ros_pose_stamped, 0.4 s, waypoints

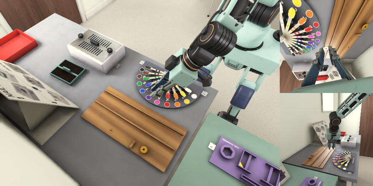R 518 -166 115, 23 -44 -87, 89 45 1, 18. Base. Camera 860 30 667, -45 -35 -82, -59 81 -3
pose: {position: {x: 0.5182, y: -0.1656, z: 0.1149}, orientation: {x: 0.510, y: 0.821, z: -0.130, w: 0.222}}
gripper: {position: 0.0175}
base: {forward: 0.0000, left: 0.0000, turn_left: 0.000}

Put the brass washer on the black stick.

pose: {position: {x: 0.3952, y: -0.1838, z: 0.1082}, orientation: {x: 0.674, y: 0.694, z: -0.178, w: 0.183}}
gripper: {position: 0.0000}
base: {forward: 0.0000, left: 0.0002, turn_left: 0.000}
